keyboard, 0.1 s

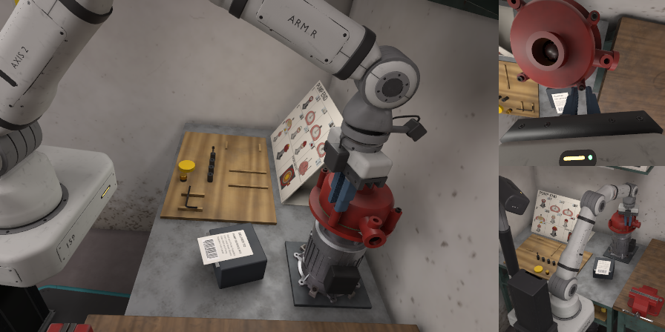R 196 343 400, 0 100 0, 27 0 -96, 13. Base. Camera 637, 6 58 81, 99 -11 0

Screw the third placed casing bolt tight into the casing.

> d1 s2 q12
